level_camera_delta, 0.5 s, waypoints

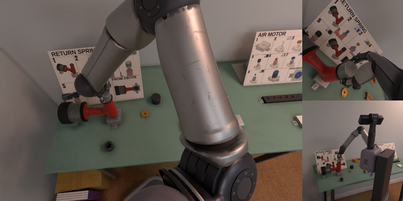R -193 495 357, 0 100 0, -7 0 100, 54, tips 13 6 104, 20 73 105, 5 72 106, -9 34 55. Base. Head -37 57. Camera 716, 0 84 55, 100 0 0

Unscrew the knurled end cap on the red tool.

R498501499500634500489t500506500i500495500m500495500r500500500 B500500500 E501500
